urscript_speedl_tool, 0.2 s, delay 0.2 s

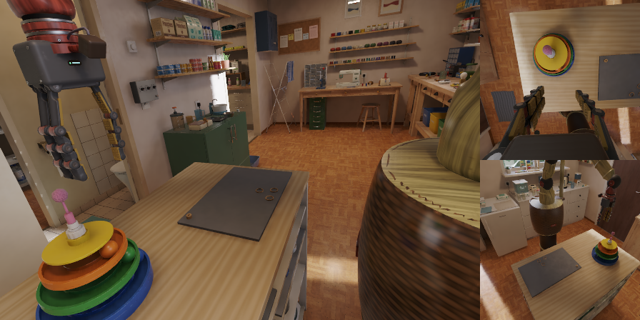R -259 124 373, 0 100 0, 42 0 91, 70. Base. Camera 458, -4 37 93, 100 10 0

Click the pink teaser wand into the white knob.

halt
